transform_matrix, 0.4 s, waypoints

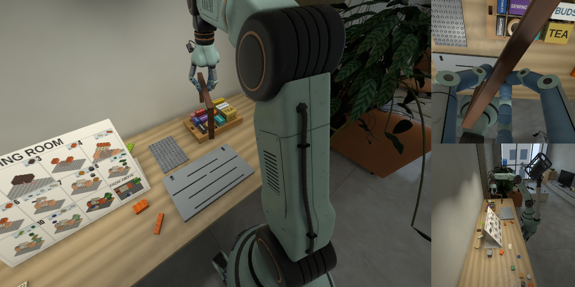R 494 -132 1233, 0 1 -100, -44 -90 -1, 14, tips 0 -24 146, 8 8 142, -6 8 142. Base. Head -36 49. Camera 35 164 1529, 53 -39 -75, -59 -80 0
matrix: 0.900 -0.436 -0.004 0.494 -0.436 -0.900 0.010 -0.132 -0.008 -0.008 -1.000 1.233; gripper: 0.014; thumb: 0.000 -0.024 0.146; index: 0.008 0.008 0.142; middle: -0.006 0.008 0.142
base: 0.000 0.000 0.000
head: -0.636 0.850

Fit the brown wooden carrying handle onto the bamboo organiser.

matrix: 0.551 -0.834 -0.004 0.525 -0.834 -0.551 0.004 -0.171 -0.006 0.001 -1.000 1.235; gripper: 0.000; thumb: 0.000 0.005 0.130; index: 0.008 -0.010 0.137; middle: -0.008 -0.010 0.137
head: -0.635 0.850
